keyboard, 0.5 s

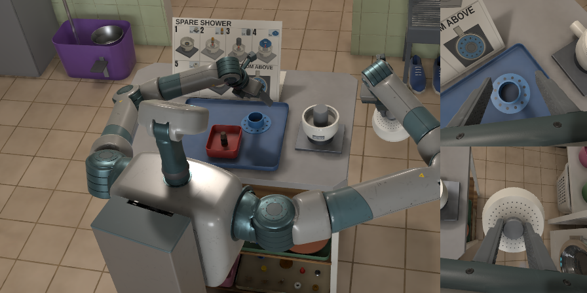R 384 1295 1420, 29 88 38, 92 -15 -35, 37. L -14 1405 1668, 33 84 42, 78 0 -62, 78. Base. Camera 1537, -8 70 71, 99 11 0

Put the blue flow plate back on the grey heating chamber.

R> x10 L> a11 f32 w5 q2
